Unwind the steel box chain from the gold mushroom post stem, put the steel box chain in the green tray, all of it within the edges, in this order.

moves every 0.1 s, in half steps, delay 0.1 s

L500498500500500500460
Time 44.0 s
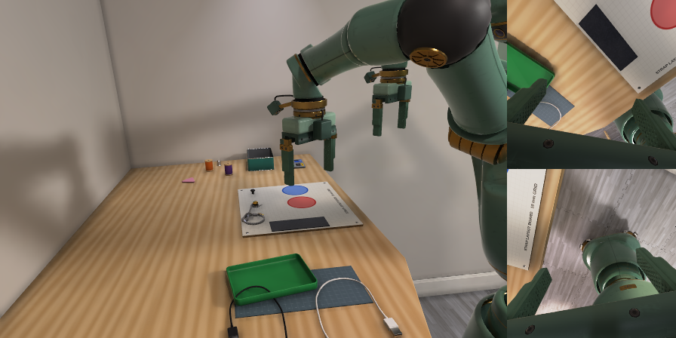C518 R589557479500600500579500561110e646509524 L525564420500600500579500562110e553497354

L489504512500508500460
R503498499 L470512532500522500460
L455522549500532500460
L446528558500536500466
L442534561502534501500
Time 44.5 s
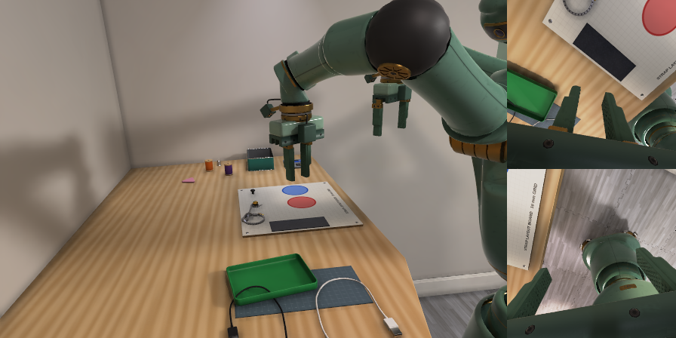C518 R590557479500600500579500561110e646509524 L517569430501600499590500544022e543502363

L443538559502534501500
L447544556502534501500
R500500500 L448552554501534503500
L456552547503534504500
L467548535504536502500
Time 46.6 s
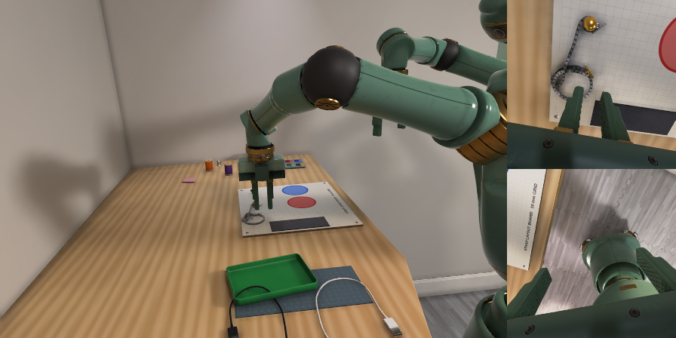C518 R589557479500600500579500561110e646509524 L500597447500600499600500502022e529514386

L503524499
L502510501
L500504500
hold
hold
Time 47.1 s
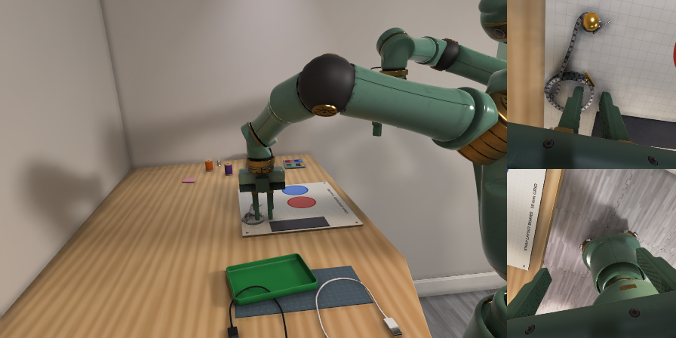C518 R589557479500600500579500561110e646509524 L500601447500600500600500502022e528515387

L501498498500500500478
hold
hold
hold
hold
hold
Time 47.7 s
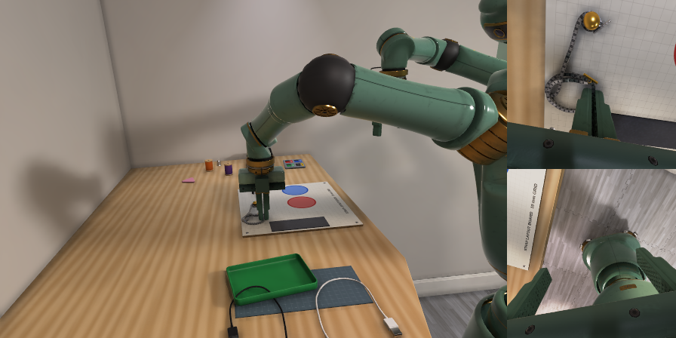C518 R589557479500600500579500561110e646509524 L500601447500600500600500502003e528515387

hold
hold
L502476501504500504500
L499450502507502508500
L496426504506502510500
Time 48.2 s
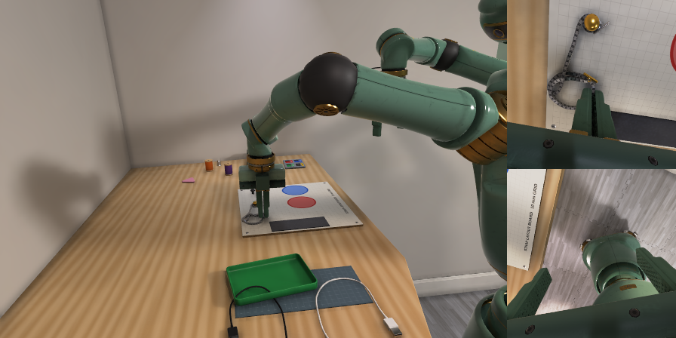C518 R589557479500600500579500561110e646509524 L500597447497600502600502502003e528514386

L489408508504500509500
L483400512504500509500e515472488
L479400514506500510500
L475404514506500510500
L469408518506500510500
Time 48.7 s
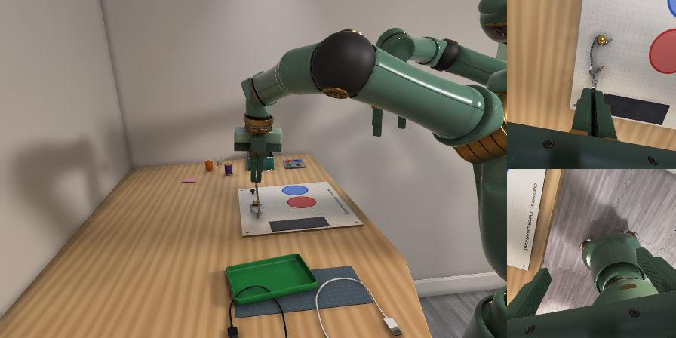C518 R589557479500600500579500561110e646510524 L495573450489599508599511502003e532507381

L446438531506500510500
L426470548505498512500
L435488570505498512500
L461486590505500512500
L500484597507500513500e494504569
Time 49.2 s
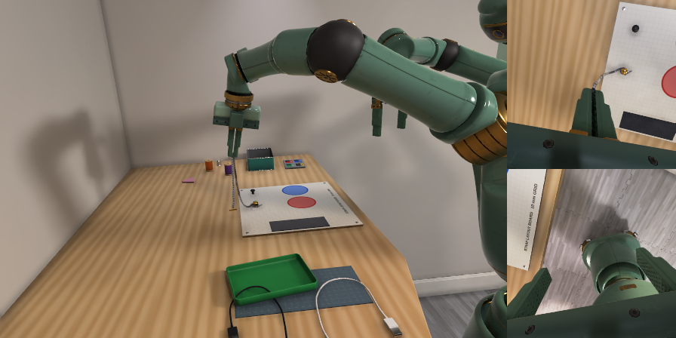C518 R589557479500600500579500561110e646509524 L481561463480597513598519503003e533502393

R503498499 L537486591507500513500e500502540
L569488567508500511500e504492509
L592486540508500511500e510480485
L599484503
L594486465
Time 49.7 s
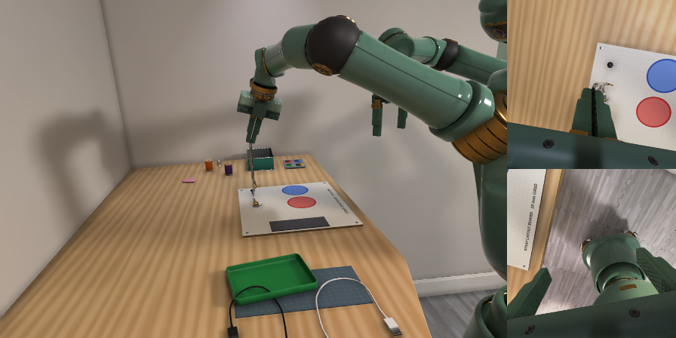C518 R589557479500600500579500561110e646509524 L497557481470594518595529505003e534500402

L571488431
L543488410
L505488402
L469488406
L436490427
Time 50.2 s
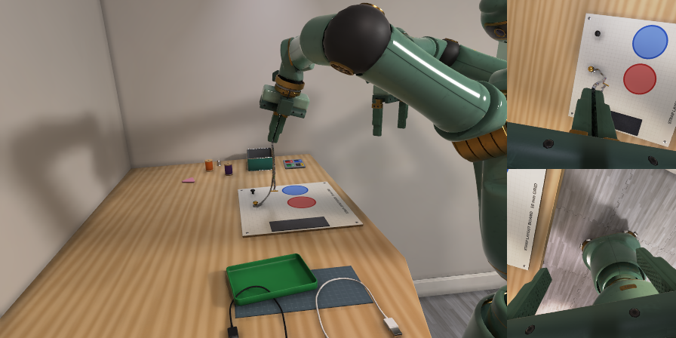C518 R590557479500600500579500561110e646509524 L507553460470594519596529505003e537499380

L413490454498500499500e489534481
L403488491
L403488523
L424486558
L451486583
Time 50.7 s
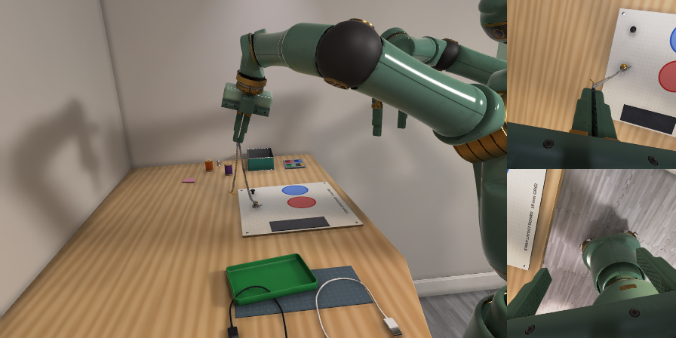C518 R589557479500600500579500561110e646509524 L485550457472594518596528505003e534504380

L490486596
L524486595
L560484575e505490547
L585484550e507488513
L596486510
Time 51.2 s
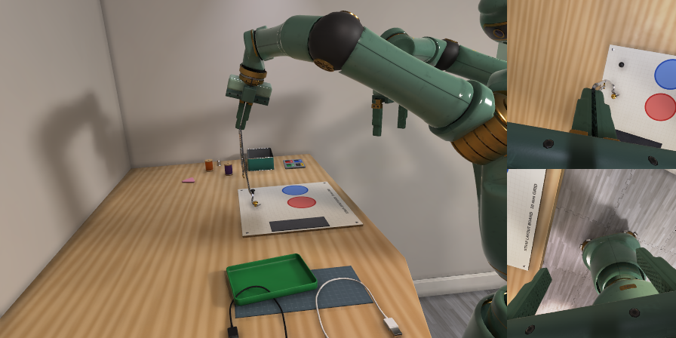C518 R589557479500600500579500561110e646509524 L490547479471594519596529505003e535499402

L595484476
L573484449
L544482435
L512474437
L491462446
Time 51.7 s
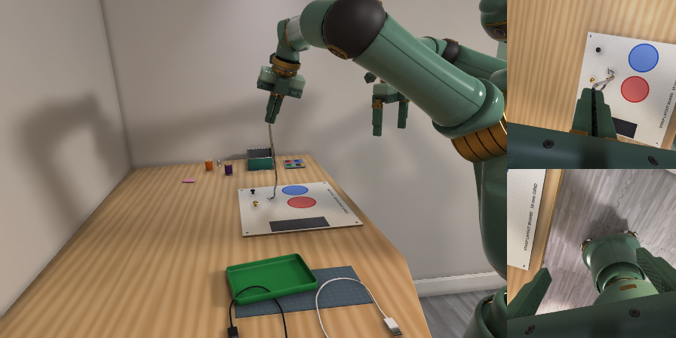C518 R589557479500600500579500561110e646509524 L508541468470594520596529505003e539494386

L480446465
L480438481e509490500
L488458492
L495484497
hold
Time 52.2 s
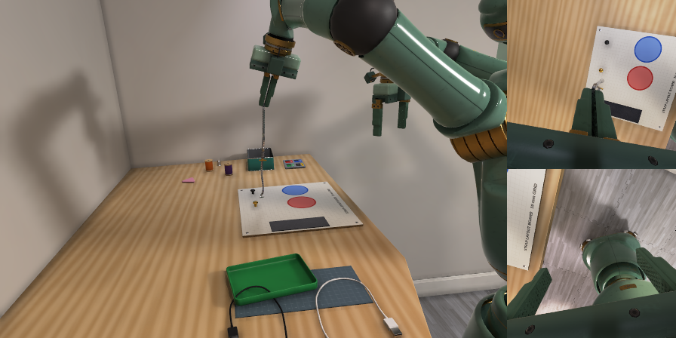C518 R590557479500600500579500561110e646509524 L504531464471594519596529505003e540493384

hold
hold
hold
hold
hold
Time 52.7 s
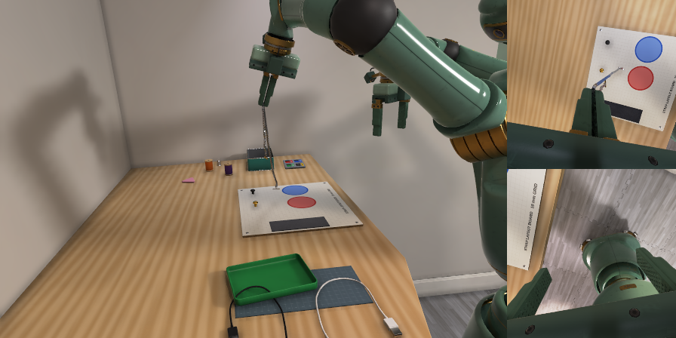C518 R589557479500600500579500561110e646509524 L504531464471594519596529505003e540493385

L501498498
hold
hold
hold
hold
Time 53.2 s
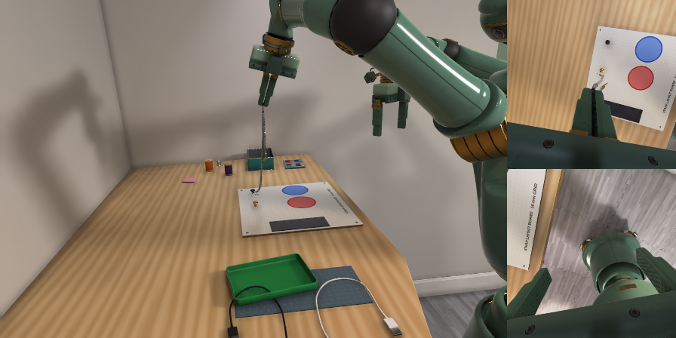C518 R589557479500600500579500561110e646509524 L504531463471594519596529505003e540493384

hold
hold
hold
hold
hold
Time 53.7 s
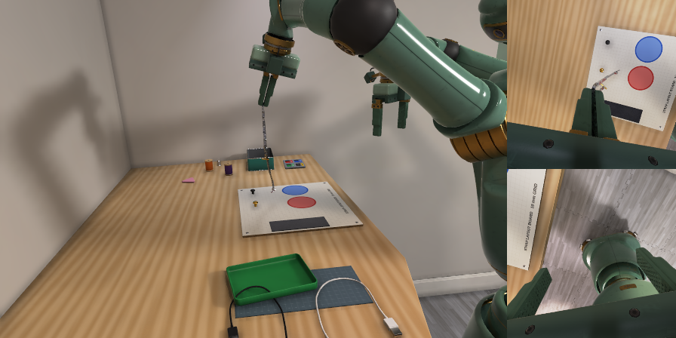C518 R589557479500600500579500561110e646509524 L504531463471594519596529505003e540493384

hold
hold
hold
hold
hold
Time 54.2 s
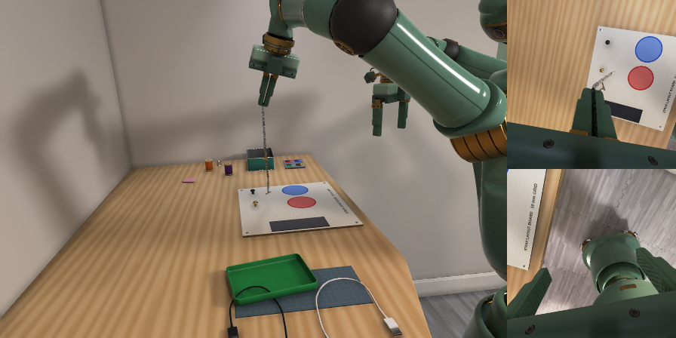C518 R589557479500600500579500561110e646509524 L504531463471594519596529505003e540493384

hold
hold
hold
hold
hold
